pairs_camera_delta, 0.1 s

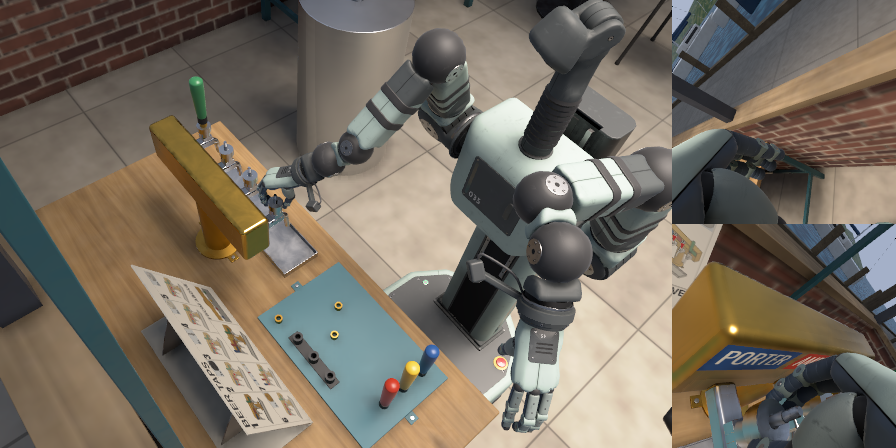R -135 -50 1238, -15 55 82, -96 -29 3, 26, tips 13 19 104, 21 58 106, 5 58 105, -8 35 47. L 224 212 722, -7 58 81, 8 -81 59, 81, tips 13 10 103, 18 -89 104, 3 -89 105, -11 -90 102. Base. Camera 1237, 7 -58 -81

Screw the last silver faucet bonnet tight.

R: position x=-1 y=+0 z=-1 rotation rx=-2.1 ry=+16.7 rz=+23.8 grip=-15 thumb thumb_x=+5 thumb_y=+30 thumb_z=-11 index index_x=-3 index_y=-18 index_z=-6 middle middle_x=+0 middle_y=-14 middle_z=-6 ring ring_x=+0 ring_y=+1 ring_z=+0 | L: position x=+0 y=+0 z=+0 | base forward=+0 left=+0 turn_left=+0.0
